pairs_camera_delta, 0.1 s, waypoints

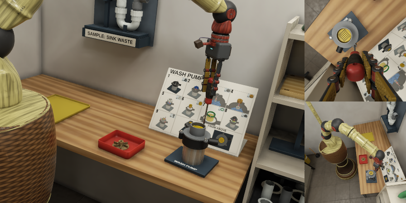R 218 -49 1236, -11 93 36, -34 -37 86, 30. Base. Camera 666, 11 -93 -36

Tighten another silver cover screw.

position x=+1 y=-6 z=-2 rotation rx=-0.3 ry=-0.6 rz=-0.4 grip=-9 | base forward=+0 left=-1 turn_left=+0.0
